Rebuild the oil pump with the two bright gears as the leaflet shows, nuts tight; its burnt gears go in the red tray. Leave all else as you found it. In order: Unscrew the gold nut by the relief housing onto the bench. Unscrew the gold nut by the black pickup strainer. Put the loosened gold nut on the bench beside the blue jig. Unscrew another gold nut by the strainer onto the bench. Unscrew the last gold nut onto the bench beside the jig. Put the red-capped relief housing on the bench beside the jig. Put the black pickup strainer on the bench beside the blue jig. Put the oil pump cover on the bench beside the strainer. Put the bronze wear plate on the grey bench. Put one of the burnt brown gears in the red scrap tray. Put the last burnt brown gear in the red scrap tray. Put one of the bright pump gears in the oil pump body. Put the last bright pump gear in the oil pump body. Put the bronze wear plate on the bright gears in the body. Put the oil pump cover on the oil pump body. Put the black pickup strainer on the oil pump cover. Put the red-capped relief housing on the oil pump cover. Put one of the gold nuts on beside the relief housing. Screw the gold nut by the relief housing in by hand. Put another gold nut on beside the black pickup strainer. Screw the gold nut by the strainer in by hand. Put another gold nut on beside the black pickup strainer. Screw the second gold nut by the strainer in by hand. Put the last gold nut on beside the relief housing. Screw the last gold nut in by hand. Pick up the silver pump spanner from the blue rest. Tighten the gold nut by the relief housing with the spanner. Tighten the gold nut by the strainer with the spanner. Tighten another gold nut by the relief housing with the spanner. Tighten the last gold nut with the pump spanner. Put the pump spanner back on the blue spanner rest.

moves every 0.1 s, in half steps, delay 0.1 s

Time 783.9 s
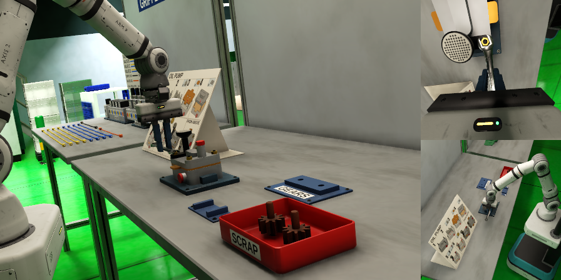C510 R463556564499600501405499468013e415443508

R528502504499542498500
R528502502501542498500
R530500502502542499500
R531502499502542499500
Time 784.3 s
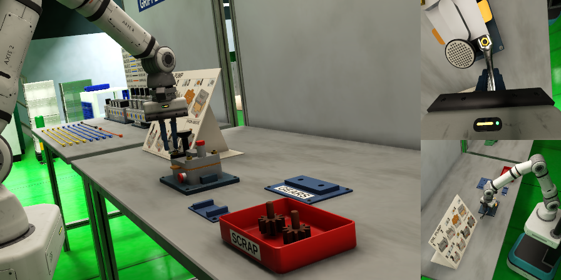C510 R467556565499600501400499494013e417444510

R530502497501542498500
R532502495501542498500
R529502493499542498500
R523502493499528498500
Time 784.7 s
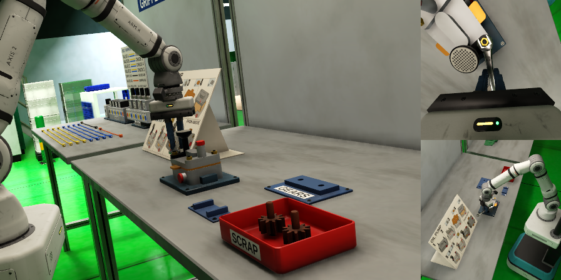C510 R472556565498600501402498520013e420446510

hold
hold
R507502496501502498500
R503502497501496498500
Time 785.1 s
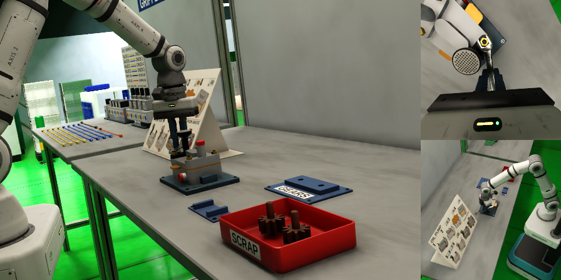C510 R473556565498600501404498526013e420446510

R498500501499488498500
R493500504499482498500
R491498513499486498500
R494494521
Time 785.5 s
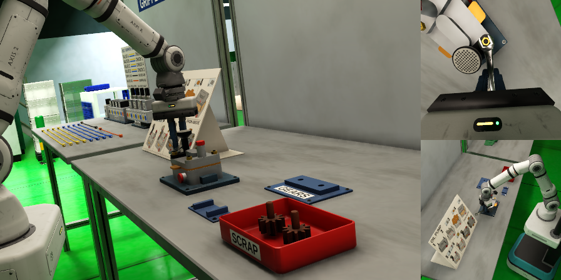C510 R472556566500600501401499517013e419446511

R494488516
R491482505
R484484496
R483490492
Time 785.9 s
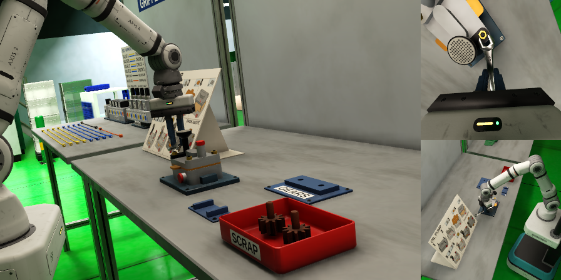C510 R470553568500600501401500516013e417445510

R488476495
R498452499
R509434495
R522434489500502500500
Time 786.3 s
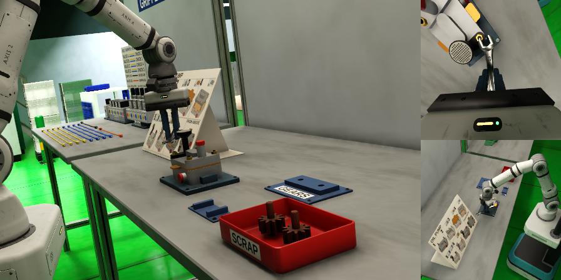C510 R468546567500600501401500516013e414442507

R539452484500504500500
R554478478500504500500
R574508468498506501500
R587530462500506500500
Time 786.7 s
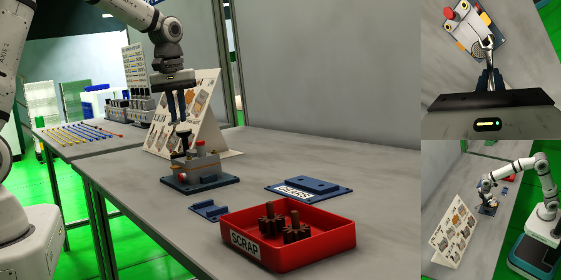C510 R478538564500600501402500519013e418443505

R589544461500508500500
R581550463500508500500
R555558475
R530560487
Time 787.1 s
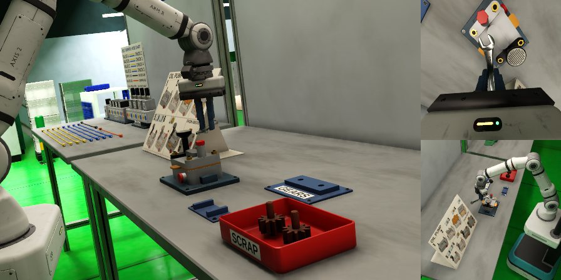C510 R496548556499600501403499524013e430449507

R509542495
R501522498
hold
R500502500
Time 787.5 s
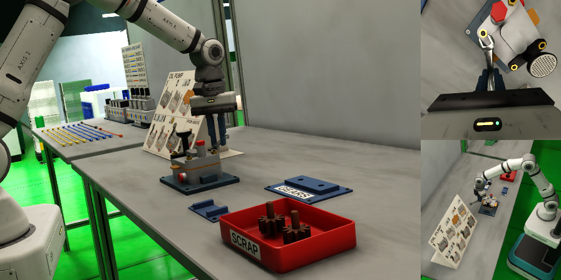C510 R498556555499600501403499524013e433451508

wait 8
R498500501
hold
R499500498
R503498497
R505498496500502500500
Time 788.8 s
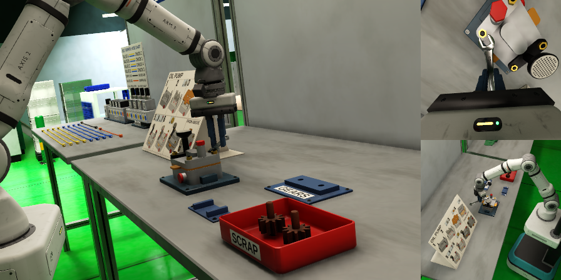C510 R498556555499600501403499524013e433452508

R508500498500508500500
R515500494500518500500
R521500492499526498500
R522500489499530498500
